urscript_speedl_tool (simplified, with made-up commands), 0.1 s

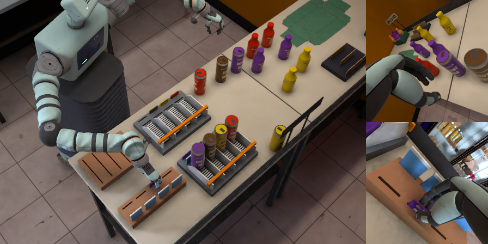R -111 1455 718, 0 100 0, 67 0 -74, 11, tips 13 28 104, 19 52 106, 3 50 104. L 138 1298 1376, 0 100 0, -100 0 -6, 23, tips 13 -22 104, 20 -57 105, 5 -57 105. Base. Camera 1511, 0 82 57, 100 0 0

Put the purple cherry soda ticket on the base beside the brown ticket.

right: speedl(in_tool([0.000, 0.000, 0.000, 0.00, 0.00, 0.00]), a=5)
right: rq_move(254)
right: set_thumb([0.000, 0.023, 0.000])
right: set_index([-0.002, -0.019, 0.000])
right: set_middle([-0.003, -0.011, -0.002])
left: speedl(in_tool([0.000, 0.000, 0.000, 0.00, 0.00, 0.00]), a=5)
left: rq_move(183)
left: set_thumb([0.000, 0.000, 0.000])
left: set_index([0.000, 0.000, 0.000])
left: set_middle([0.000, 0.000, 0.000])
set_base([0.000, 0.000, 0.00])
